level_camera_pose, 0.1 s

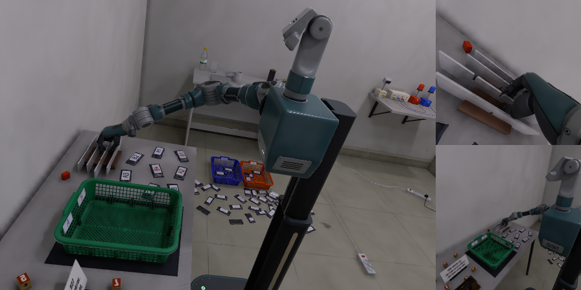R -327 746 1100, -17 99 0, -99 -17 -5, 10, tips 15 34 124, 24 59 125, 6 59 125, -10 40 66, -22 39 60. Base. Camera 784, 10 49 87, 98 -21 0
R418687525483599500401483495010t500500500i500500500m500500500r500500500l500500500 B500500500

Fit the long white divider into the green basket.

R418686525483599500402483495009
